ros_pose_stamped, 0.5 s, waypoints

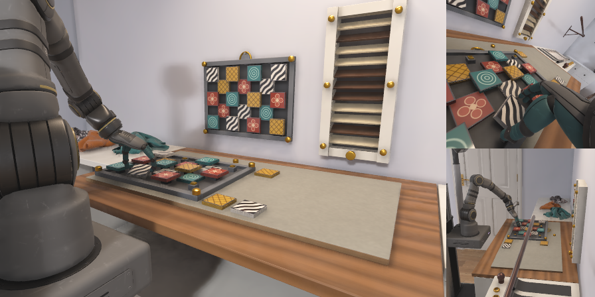R 406 190 53, 26 12 -96, 36 -93 -2, 66, tips 12 0 105, 18 79 106, 4 78 105. Base. Camera -126 -440 270, 82 54 -21, 55 -84 -1
pose: {position: {x: 0.4058, y: 0.1903, z: 0.0527}, orientation: {x: -0.973, y: -0.180, z: -0.140, w: 0.035}}
gripper: {position: 0.0661}
thumb: {thumb_x: 0.0123, thumb_y: -0.0001, thumb_z: 0.1048}
index: {index_x: 0.0177, index_y: 0.0792, index_z: 0.1057}
middle: {middle_x: 0.0038, middle_y: 0.0781, middle_z: 0.1051}
base: {forward: 0.0000, left: 0.0000, turn_left: 0.000}

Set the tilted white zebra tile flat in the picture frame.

pose: {position: {x: 0.4073, y: 0.1907, z: 0.0470}, orientation: {x: -0.973, y: -0.180, z: -0.139, w: 0.036}}
gripper: {position: 0.0533}
thumb: {thumb_x: 0.0124, thumb_y: 0.0052, thumb_z: 0.1048}
index: {index_x: 0.0176, index_y: 0.0735, index_z: 0.1057}
middle: {middle_x: 0.0038, middle_y: 0.0686, middle_z: 0.1051}
base: {forward: -0.0001, left: -0.0001, turn_left: 0.000}
